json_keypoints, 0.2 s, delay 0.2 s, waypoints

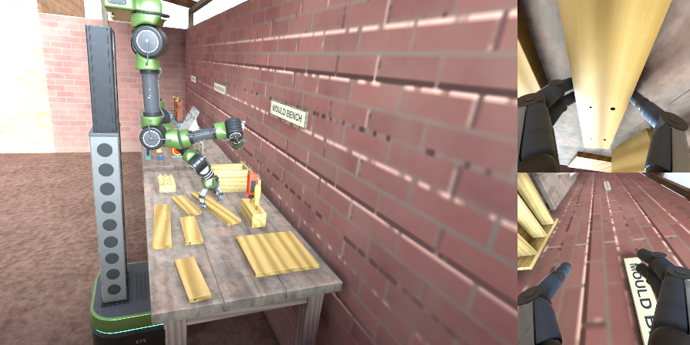R 511 -114 400, 44 90 1, 0 -1 100, 94, tips 0 -56 146, 12 55 147, -12 55 147. L 379 -98 18, 3 -22 -97, 96 29 -3, 68, tips 0 42 144, 12 -43 146, -12 -43 146. Base. Camera 13 -1671 745, 35 88 -31, 94 -34 8
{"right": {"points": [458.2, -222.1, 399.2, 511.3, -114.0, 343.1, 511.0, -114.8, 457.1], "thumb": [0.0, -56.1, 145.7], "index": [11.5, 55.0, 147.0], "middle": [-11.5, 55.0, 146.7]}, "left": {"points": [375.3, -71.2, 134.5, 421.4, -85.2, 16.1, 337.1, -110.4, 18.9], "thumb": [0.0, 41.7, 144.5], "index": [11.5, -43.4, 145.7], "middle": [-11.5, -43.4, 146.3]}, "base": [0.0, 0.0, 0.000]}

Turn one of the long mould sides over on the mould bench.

{"right": {"points": [459.3, -223.1, 399.2, 511.3, -114.7, 342.3, 511.7, -115.4, 457.0], "thumb": [0.0, -57.1, 145.9], "index": [11.5, 55.3, 146.9], "middle": [-11.5, 55.4, 146.7]}, "left": {"points": [374.7, -70.8, 134.7, 423.7, -84.6, 16.5, 334.8, -111.1, 19.2], "thumb": [0.0, 45.2, 144.5], "index": [11.5, -46.5, 145.8], "middle": [-11.5, -46.5, 146.5]}, "base": [0.1, -0.1, 0.000]}
